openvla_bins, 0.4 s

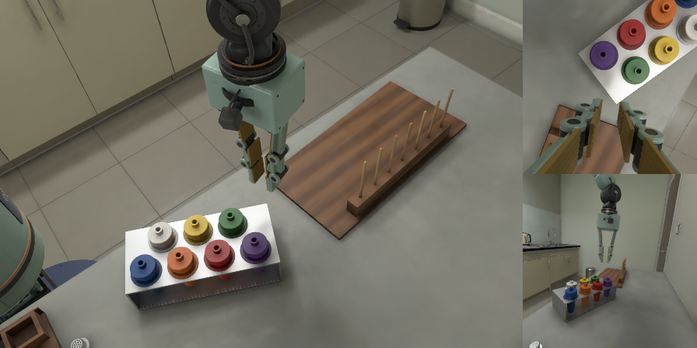R 6 -2 795, 7 61 79, -83 -41 39, 25. Base. Camera 1633, -9 -61 -79

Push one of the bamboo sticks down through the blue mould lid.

196 107 132 128 128 128 35 128 128 128
